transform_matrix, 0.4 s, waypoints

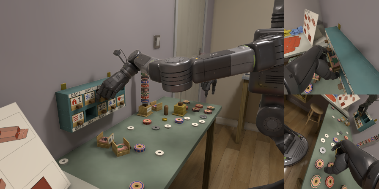R 301 -216 132, 0 0 -100, 26 97 -1, 45, tips 15 6 124, 15 88 125, 6 44 74, -10 40 66, -21 39 59. L 622 375 222, 53 0 -85, 1 -100 0, 44, tips 15 -6 125, 14 -87 125, 7 -43 69, -10 -41 60, -22 -41 54. Base. Camera 13 1037 499, 50 -81 -29, -85 -52 -1
right matrix: -0.966 0.260 -0.003 0.301 0.260 0.966 -0.005 -0.216 0.002 -0.005 -1.000 0.132; gripper: 0.045; thumb: 0.015 0.006 0.124; index: 0.015 0.088 0.125; middle: 0.006 0.044 0.074; ring: -0.010 0.040 0.066; little: -0.021 0.039 0.059
left matrix: 0.847 0.005 0.531 0.622 0.006 -1.000 0.000 0.375 0.531 0.003 -0.847 0.222; gripper: 0.044; thumb: 0.015 -0.006 0.125; index: 0.014 -0.087 0.125; middle: 0.007 -0.043 0.069; ring: -0.010 -0.041 0.060; little: -0.022 -0.041 0.054
base: 0.000 0.000 0.000

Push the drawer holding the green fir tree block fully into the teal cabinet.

right matrix: -0.966 0.260 -0.003 0.302 0.260 0.966 -0.004 -0.217 0.002 -0.005 -1.000 0.132
left matrix: 0.848 -0.026 0.530 0.593 -0.021 -1.000 -0.016 0.370 0.530 0.003 -0.848 0.223; gripper: 0.045; thumb: 0.015 -0.005 0.124; middle: 0.007 -0.044 0.074; ring: -0.010 -0.041 0.066; little: -0.022 -0.040 0.059
